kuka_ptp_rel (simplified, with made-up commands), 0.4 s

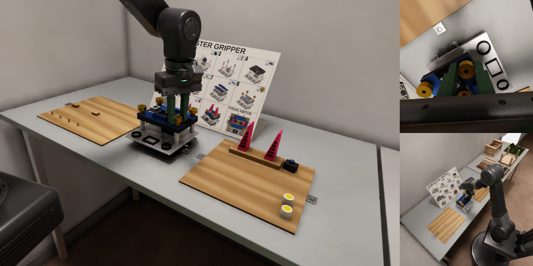R joints 24 38 93 0 49 104, 457 -249 111, 0 0 -100, -79 61 0, 25. Torso joints 485. Base. Camera -116 -477 399, 85 24 -47, 31 -95 7

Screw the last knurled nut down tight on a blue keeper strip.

PTP_REL {A1 0.04, A2 0.02, A3 -0.03, A4 0.09, A5 0.04, A6 47.54}
GRIP(0.4)
